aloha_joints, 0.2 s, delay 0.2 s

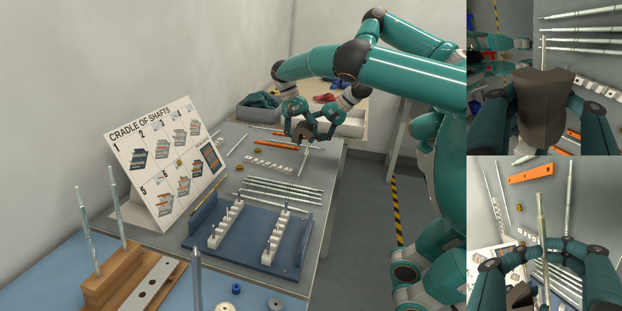R joints 132 53 -122 131 47 -58 -58, 488 -104 128, 61 5 -79, -79 -1 -61, 2, tips 0 -11 129, 12 9 130, -12 9 130. L joints 123 27 -108 58 -41 89 46, 494 11 156, -40 0 -92, 92 0 -40, 25, tips 0 22 146, 12 -20 147, -12 -20 147. Torso joints 438. Base. Camera 370 991 554, 33 -84 -43, -93 -37 1
[2.141, 0.471, -1.883, 1.019, -0.720, 1.553, 0.804, 0.20, 0.000, 0.022, 0.146, 0.012, -0.020, 0.147, -0.012, -0.020, 0.147, 2.297, 0.918, -2.124, 2.281, 0.820, -1.019, -1.010, 0.02, 0.000, -0.011, 0.129, 0.012, 0.009, 0.130, -0.012, 0.009, 0.130, 0.438, 0.000, 0.000, 0.000]

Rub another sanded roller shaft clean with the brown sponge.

[2.117, 0.501, -1.896, 1.156, -0.745, 1.447, 0.859, 0.17, 0.000, 0.019, 0.145, 0.012, -0.018, 0.146, -0.012, -0.018, 0.147, 2.304, 0.897, -2.116, 2.274, 0.859, -1.047, -0.993, 0.00, 0.000, 0.006, 0.117, 0.012, -0.006, 0.121, -0.012, -0.006, 0.120, 0.438, 0.000, 0.000, 0.000]
